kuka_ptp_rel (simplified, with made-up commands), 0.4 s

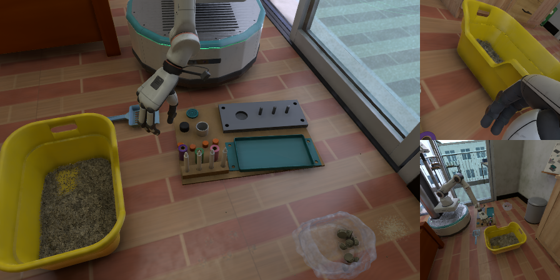R joints 11 54 110 70 -31 -14, 608 -184 143, 1 1 -100, 57 -82 0, 44, tips 21 34 177, 34 99 178, 9 99 178, -14 57 94, -30 56 85. Torso joints 24. Base. Camera 1289 -137 895, -61 11 -78, 14 99 4

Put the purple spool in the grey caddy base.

PTP_REL {A1 -8.12, A2 1.43, A3 -9.46, A4 36.35, A5 -7.53, A6 -17.24}
GRIP(44.0)
